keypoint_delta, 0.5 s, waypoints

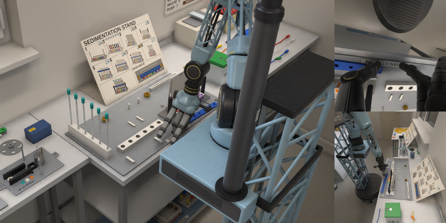R 120 1134 1382, -16 98 -10, -50 -17 -85, 46, tips 0 -35 175, 30 123 159, 0 34 178, -30 121 160. Camera 1952, 4 60 80, 100 -6 0

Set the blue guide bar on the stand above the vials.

R494500497500501504496499496t500496501i500502498m500500500r500504496
